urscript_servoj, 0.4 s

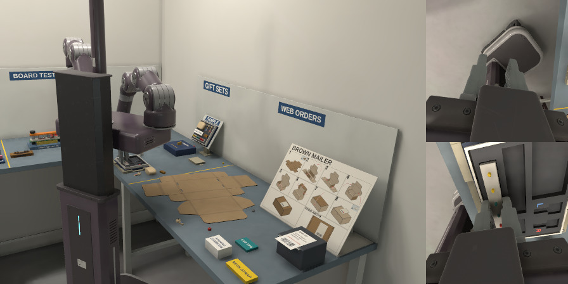R joints -59 68 23 55 -1 34 0, 311 222 39, 0 -2 -100, 86 -50 1, 17. L joints 59 34 37 124 -1 -15 -22, 172 373 107, 0 0 -100, 60 -80 0, 30. Torso joints 828. Base. Camera -1155 -1071 742, 85 45 -29, 48 -88 4
servoj([-1.0273, 1.1930, 0.4032, 0.9668, -0.0166, 0.5908, -0.0032]) # right
rq_move(209) # right
servoj([1.0254, 0.5882, 0.6524, 2.1606, -0.0121, -0.2589, -0.3754]) # left
rq_move(173) # left
set_torso([0.828])
set_base([0.000, 0.000, 0.0000])

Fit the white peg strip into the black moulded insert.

servoj([-1.0277, 1.1850, 0.4126, 0.9761, -0.0119, 0.5712, -0.0071]) # right
rq_move(168) # right
set_base([0.000, 0.000, 0.0002])
